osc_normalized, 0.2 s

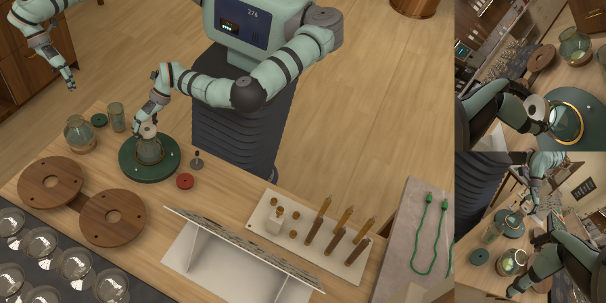R 431 -426 235, 1 0 -100, 21 98 0, 81, tips 13 -10 103, 18 89 104, 3 90 105. L 399 -136 153, 1 0 -100, -98 22 0, 49, tips 13 -7 105, 18 -68 105, 4 -68 105. Base. Camera 1005 438 1115, -56 -26 -79, -51 85 8

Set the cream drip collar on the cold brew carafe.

[0.000, 0.000, 0.000, 0.000, 0.000, 0.000, -1.00, 0.000, 0.000, 0.000, 0.000, 0.000, 0.000, 0.000, 0.000, 0.000, 0.001, -0.004, -0.007, 0.004, 0.007, -0.001, 0.17, 0.000, 0.000, 0.000, 0.000, 0.000, 0.000, 0.000, 0.000, 0.000, 0.000, 0.000, 0.000]
